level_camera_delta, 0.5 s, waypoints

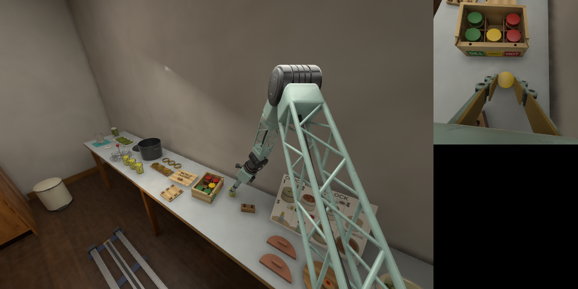R 124 758 796, -35 91 24, 58 0 82, 48. Base. Head 0 27. Camera 830, 0 45 89, 100 0 0

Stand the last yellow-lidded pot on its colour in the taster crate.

R497477501500500500491
